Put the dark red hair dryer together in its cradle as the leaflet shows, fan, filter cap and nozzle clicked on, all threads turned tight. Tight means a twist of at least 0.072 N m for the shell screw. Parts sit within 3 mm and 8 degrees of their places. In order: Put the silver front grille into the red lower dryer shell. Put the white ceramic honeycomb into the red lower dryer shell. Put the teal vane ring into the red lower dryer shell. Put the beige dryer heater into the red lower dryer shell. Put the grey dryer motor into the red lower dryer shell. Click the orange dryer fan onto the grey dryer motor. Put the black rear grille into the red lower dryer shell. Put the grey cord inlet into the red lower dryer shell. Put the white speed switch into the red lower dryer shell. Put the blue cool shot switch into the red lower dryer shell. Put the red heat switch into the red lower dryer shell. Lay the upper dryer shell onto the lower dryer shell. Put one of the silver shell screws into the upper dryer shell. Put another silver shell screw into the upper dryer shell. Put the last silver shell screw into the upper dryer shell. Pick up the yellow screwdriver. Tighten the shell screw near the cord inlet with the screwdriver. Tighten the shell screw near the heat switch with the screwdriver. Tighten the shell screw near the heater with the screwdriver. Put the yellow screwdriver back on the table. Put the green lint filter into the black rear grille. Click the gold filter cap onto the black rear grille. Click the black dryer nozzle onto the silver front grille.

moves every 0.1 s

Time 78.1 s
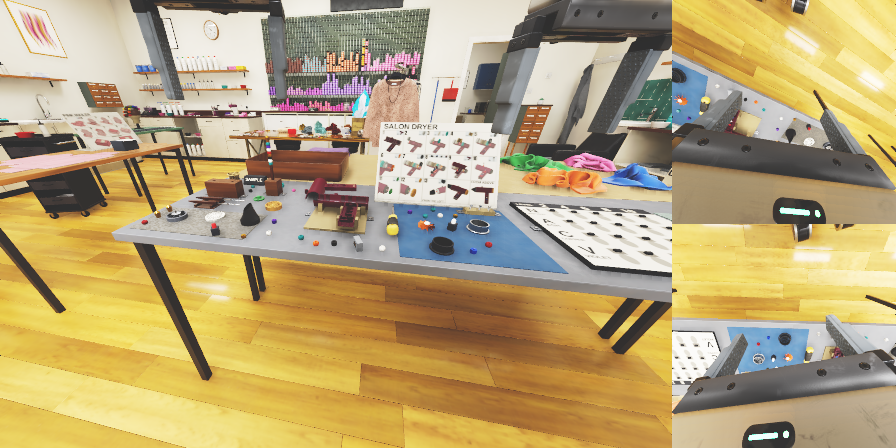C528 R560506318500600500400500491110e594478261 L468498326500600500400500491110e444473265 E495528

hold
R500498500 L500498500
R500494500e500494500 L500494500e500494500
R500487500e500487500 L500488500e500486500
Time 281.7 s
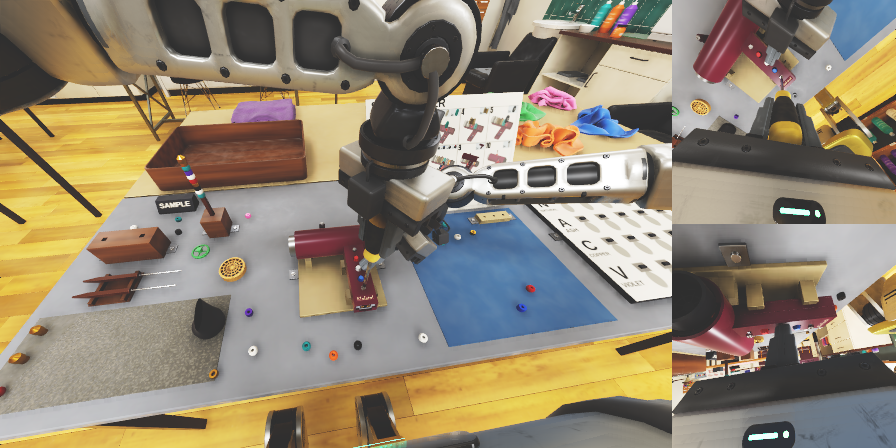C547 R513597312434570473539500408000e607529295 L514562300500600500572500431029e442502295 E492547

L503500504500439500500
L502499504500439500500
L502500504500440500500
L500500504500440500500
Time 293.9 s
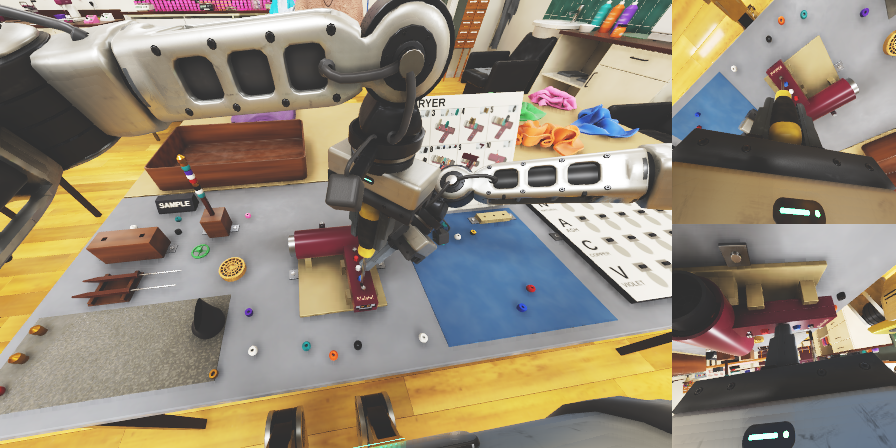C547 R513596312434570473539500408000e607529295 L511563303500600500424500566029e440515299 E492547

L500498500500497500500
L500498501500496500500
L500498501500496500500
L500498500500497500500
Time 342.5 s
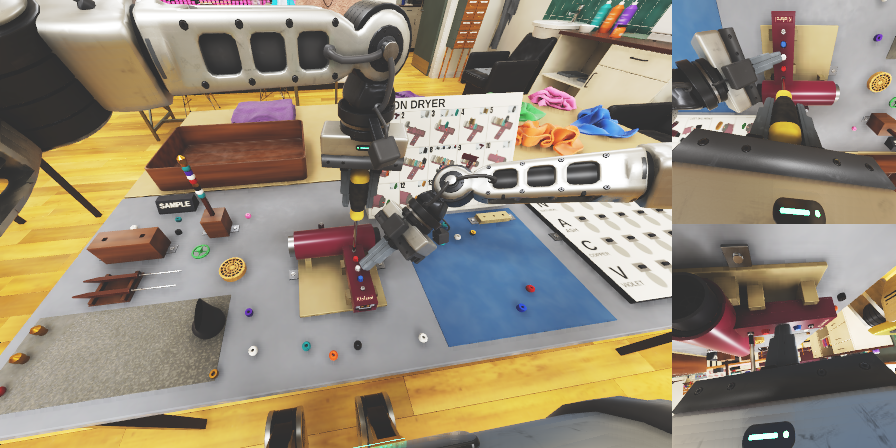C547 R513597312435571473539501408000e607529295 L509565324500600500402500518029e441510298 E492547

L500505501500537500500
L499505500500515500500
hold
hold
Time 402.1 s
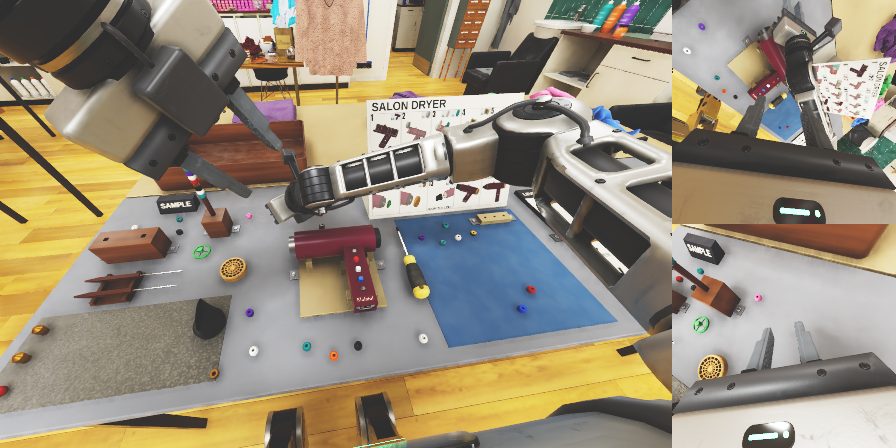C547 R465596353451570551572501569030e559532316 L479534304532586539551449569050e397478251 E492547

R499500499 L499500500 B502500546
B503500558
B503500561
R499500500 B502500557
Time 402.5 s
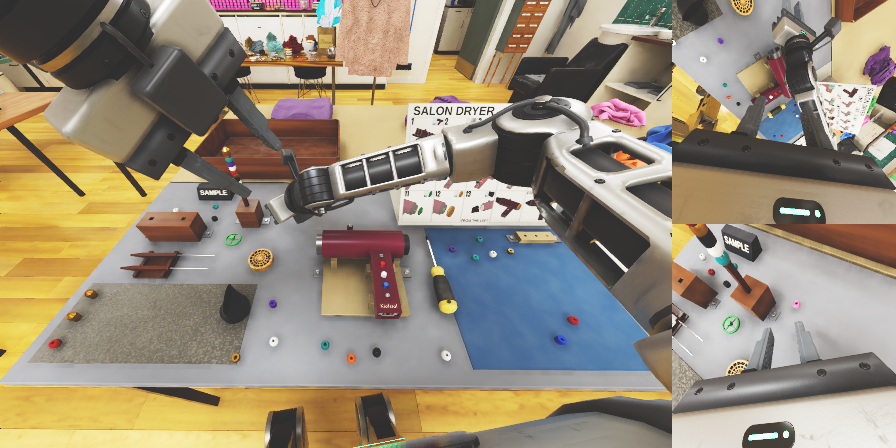C547 R465596353451570551572501569030e559532316 L479534304532586539551449569050e397478251 E492547

R500500500 B502500545
B501500528
R502500501
hold
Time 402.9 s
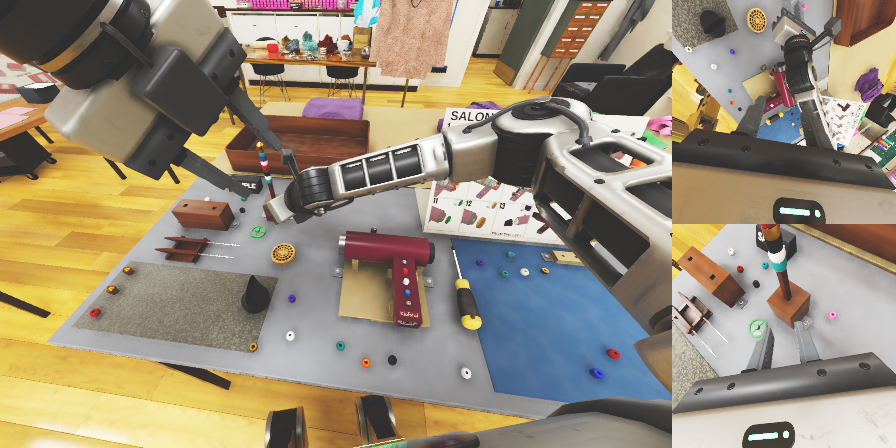C547 R465596353451571551572501569030e559533316 L479534304532586539551449569050e397478251 E492547

L501500500
hold
R500500500
hold
hold
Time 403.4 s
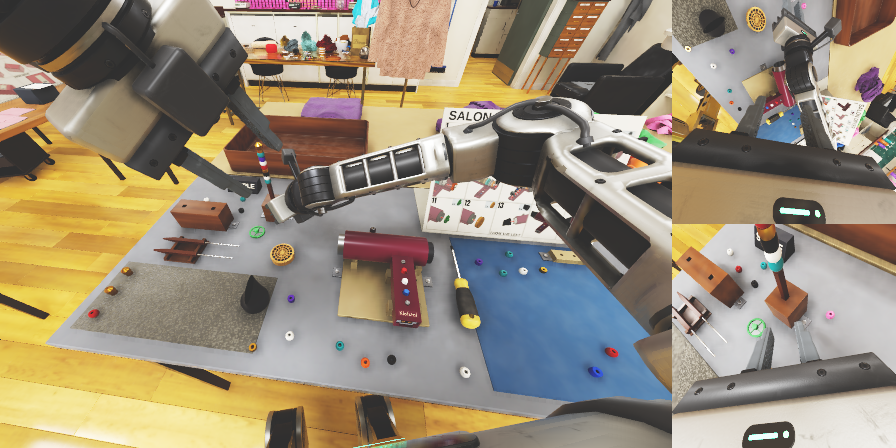C547 R465596353451570551572501569030e559532316 L479534304532586539551449569050e397478251 E492547

R491500499
R480499497
R465498494
R457498493e457502498
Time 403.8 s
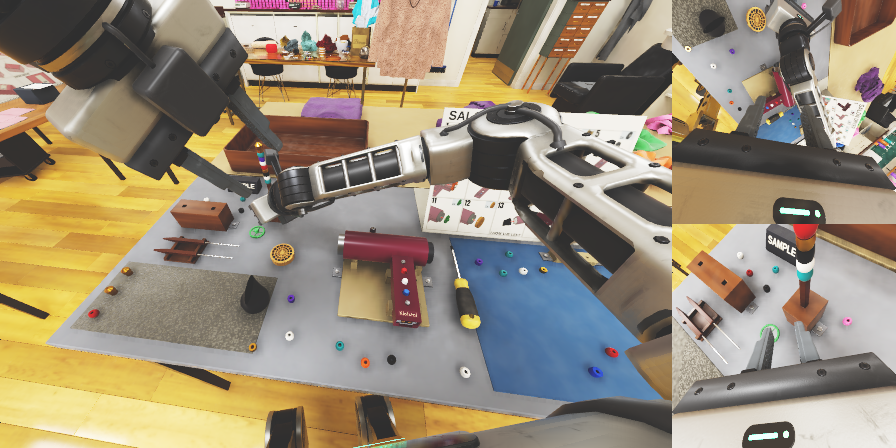C547 R454596352451571551572501569030e552534316 L479534304532586539551449569050e397478251 E492547

R461499493
R474498496501500499500
R488499498
R496499499
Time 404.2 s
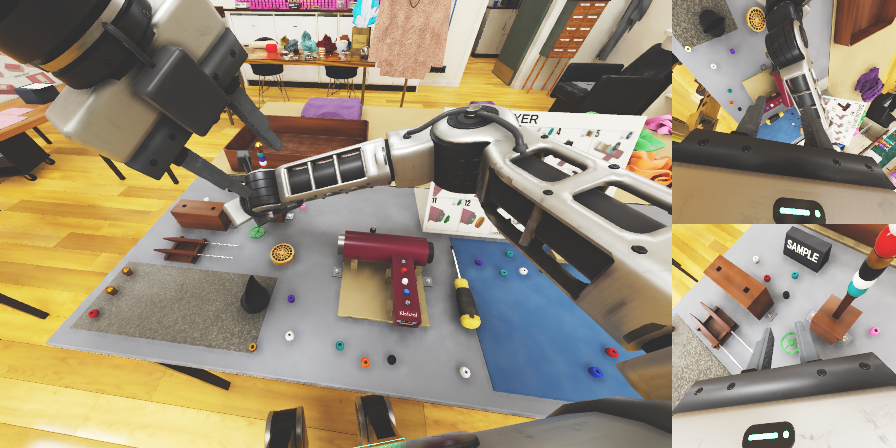C547 R445595350452571551572499569030e540534314 L479534304532586539551449569050e397478251 E492547

hold
hold
R500506500
R500513501
R501522501
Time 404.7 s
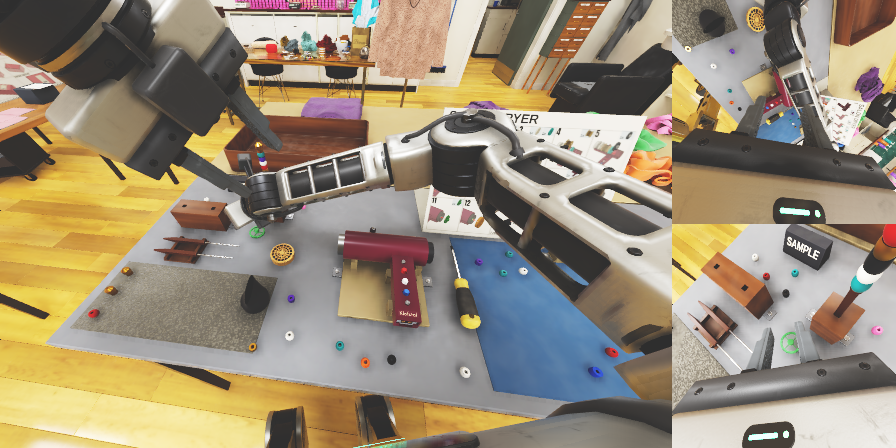C547 R445598350451571551572500569030e540536314 L479534304532586539551449569050e397478251 E492547

R501529501499499500500
R501528501
R500521501
R500513500
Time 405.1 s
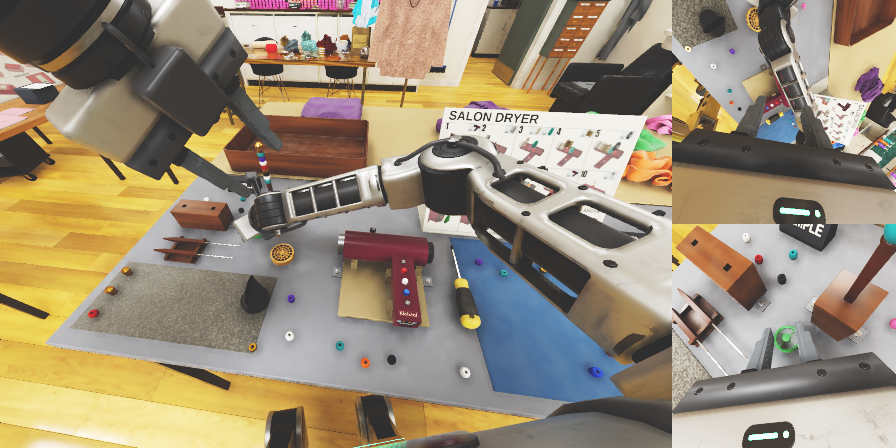C547 R445608351451571550572500570030e539543313 L479534304532586539551449569050e397478251 E492547

R500507500
hold
R500501500
R500501500500500500470
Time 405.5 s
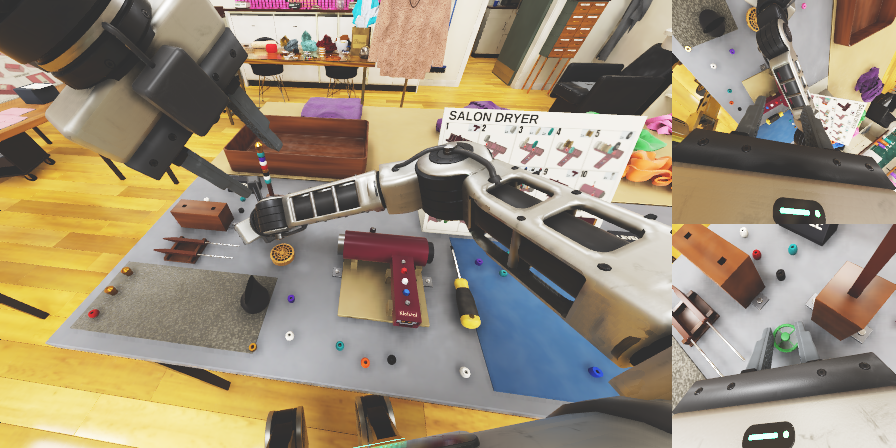C547 R445610351451571550572500570030e538544313 L479534304532586539551449569050e397478251 E492547

hold
hold
hold
hold
hold
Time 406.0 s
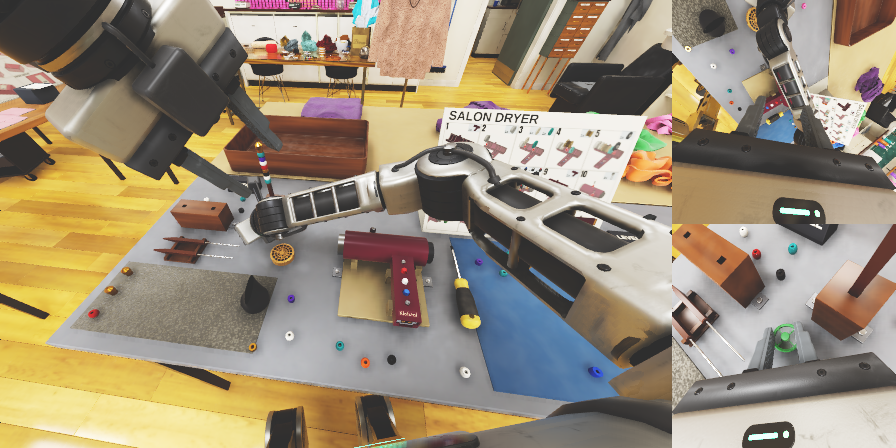C547 R445610351451571550572500570012e538544312 L479534304532586539551449569050e397478251 E492547

hold
hold
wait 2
R501488500e503489502
R504476499499502502500e508482505 L500501501500500500525
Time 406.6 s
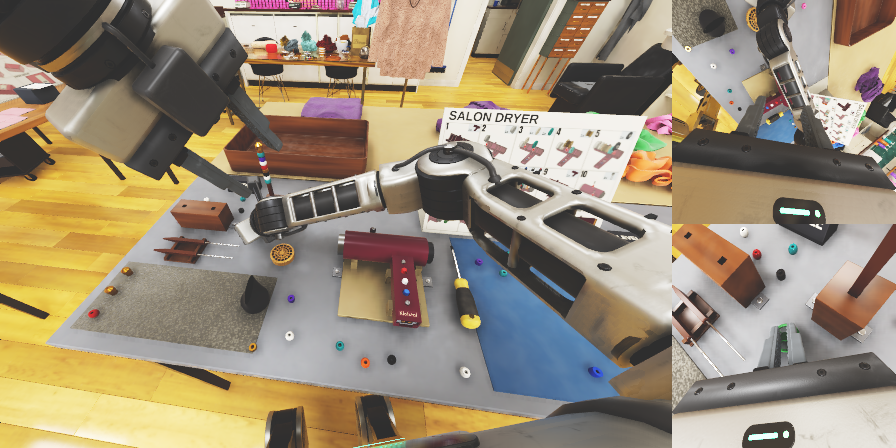C547 R445609350451571550572500570010e539543313 L479534304532586539551449569050e397478251 E492547

R518470499493507506500 L499508503499500501500
R534472497486513511500 L497517507497500503500
R548474497481518516500 L494530513494500505500
R554477496478521518500e566497498 L492542518491500507500
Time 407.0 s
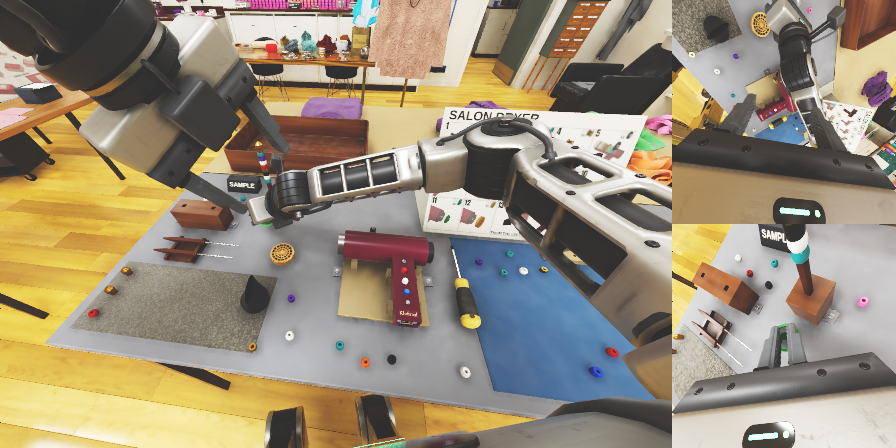C547 R458596350448572547581523555010e555538316 L478541307529589535553454571075e398479255 E492547

R556479496476522518500e566496492 L490549522490499508500
R556478496476522517500e564497486 L490551522490499508500
R557479496475522516500e561495481 L490552521490499508500
R557479496475522516500 L490551522491500508500
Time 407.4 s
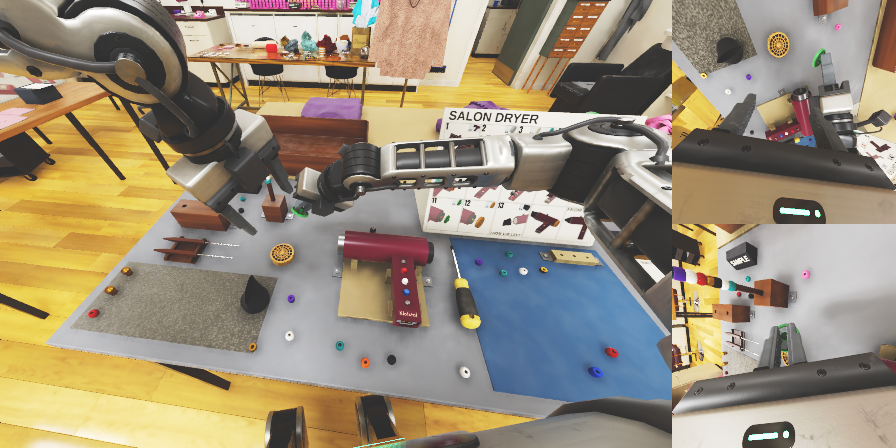C547 R482588348444573539582556513010e582536310 L473563316518596521557472578075e405484270 E492547

R556478496474522515500 L490551522491500508500
R556479495474522514500 L489551522490499508500
R557478496474522514500 L489549521491499508500
R557478496473522513500 L491545520492500508500
